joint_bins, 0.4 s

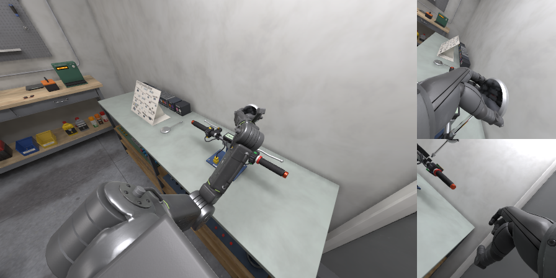R joints 5 75 -62 135 -57 -50 110, 391 -212 159, 62 17 -77, 74 19 64, 31, tips 12 9 91, 13 69 91, 5 36 62, -8 34 55, -18 32 50. L joints 27 4 -5 115 -38 -73 112, 617 287 394, 98 -3 -21, -3 -100 2, 78, tips 12 7 104, 18 -85 106, 3 -83 105, -10 -79 102, -24 -89 84. Torso joints 871. Base. Head 43 40. Camera 115 57 691, 56 53 -64, 69 -73 0

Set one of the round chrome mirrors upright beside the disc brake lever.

128 128 128 128 128 128 128 99 128 128 128 128 128 128 128 128 128 128 128 128 128 128 128 128 129 129 128 129 128 128 199 128 128 128 128 128 128 128 128 128 128 128 128 128 128 128 128 128 128 128 128 128
